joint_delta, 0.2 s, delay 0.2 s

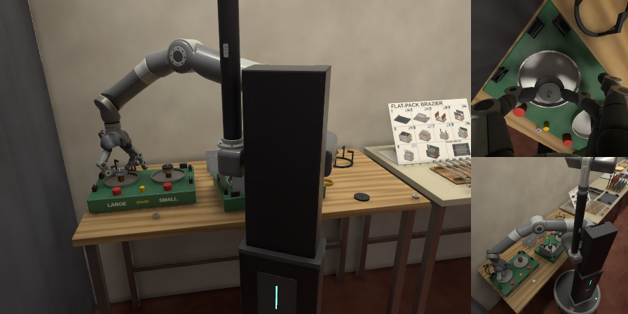R joints -83 67 5 55 -25 69 89, 118 723 110, 0 -1 -100, 94 -33 1, 44, tips 0 -36 158, 30 98 175, 0 32 161, -30 95 176. Torso joints 907. Base. Camera -921 -193 656, 87 35 -36, 36 -93 -3

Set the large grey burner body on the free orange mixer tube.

R501511503496499490505485t500510495i500496501m500483493 T501 B500500500
